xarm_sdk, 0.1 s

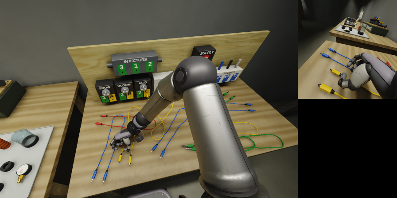R 341 71 36, -52 20 -83, 36 93 0, 13, tips 14 22 90, 14 58 92, 5 37 62, -9 34 55. Base. Head -12 48. Camera 128 -17 601, 66 -14 -74, -21 -98 0
arm.set_servo_cartesian([340.9, 71.0, 35.9, 179.7, -33.9, 159.3])
arm.set_gripper_position(139)
arm.move_thumb(14.5, 21.5, 90.3)
arm.move_index(14.3, 57.8, 91.7)
arm.move_middle(5.4, 36.8, 62.0)
arm.move_ring(-8.5, 33.7, 55.1)
base.move(0.0, 0.0, 0.0)
head.move(-12.0, 47.9)

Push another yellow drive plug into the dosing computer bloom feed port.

arm.set_servo_cartesian([323.7, 78.3, 15.4, 179.5, -34.0, 159.4])
arm.set_gripper_position(137)
arm.move_thumb(14.6, 21.6, 90.3)
arm.move_index(14.4, 57.7, 91.7)
arm.move_middle(5.5, 36.8, 62.1)
arm.move_ring(-8.6, 33.7, 55.2)
base.move(0.1, 0.0, 0.0)
